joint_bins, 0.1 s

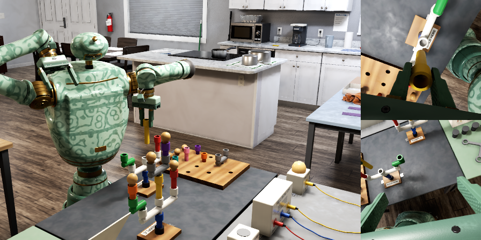R joints 150 62 -69 140 -100 120 -147, 291 -205 459, 60 14 -78, 23 -97 0, 110. L joints 118 27 -93 104 145 -112 54, 442 85 283, 0 0 -100, -86 -51 0, 29. Torso joints 301. Base. Camera 1771 -721 781, -77 57 -30, 59 81 1

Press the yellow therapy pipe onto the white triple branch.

128 128 128 128 128 128 128 255 122 127 127 130 120 133 129 44 128 128 128 128
